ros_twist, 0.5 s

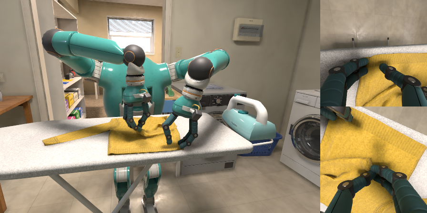R 536 -36 925, 0 5 -100, 42 -91 -4, 0, tips 0 -3 144, 12 2 146, -12 5 147. L 622 74 903, -1 -27 -96, -6 -96 27, 23, tips 0 21 145, 12 -19 146, -12 -19 146. Camera 1115 -94 1165, -94 22 -28, 22 98 2

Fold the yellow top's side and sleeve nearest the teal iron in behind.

right_twist: {linear: {x: 0.000, y: 0.000, z: 0.000}, angular: {x: 0.00, y: 0.00, z: 0.00}}
right_gripper: {position: 0.000}
right_thumb: {thumb_x: 0.000, thumb_y: 0.000, thumb_z: 0.000}
right_index: {index_x: 0.000, index_y: 0.000, index_z: 0.000}
right_middle: {middle_x: 0.000, middle_y: 0.000, middle_z: 0.000}
left_twist: {linear: {x: 0.002, y: 0.017, z: 0.015}, angular: {x: 0.09, y: 0.00, z: 0.00}}
left_gripper: {position: 0.024}
left_thumb: {thumb_x: 0.000, thumb_y: 0.000, thumb_z: 0.000}
left_index: {index_x: 0.000, index_y: 0.000, index_z: 0.000}
left_middle: {middle_x: 0.000, middle_y: 0.000, middle_z: 0.000}
